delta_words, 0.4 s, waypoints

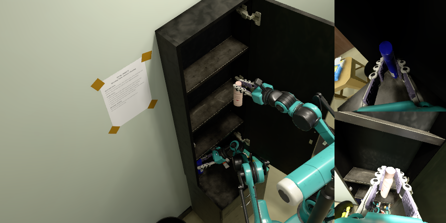R 157 1306 1085, -61 34 72, 76 0 65, 26. L -68 1969 1053, -86 51 -10, -11 0 99, 27. Camera 2102, -11 80 59, 99 13 0

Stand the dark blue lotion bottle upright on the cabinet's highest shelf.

R right 1 close 9 L right 150 up 83 near 47 cw 4 close 8
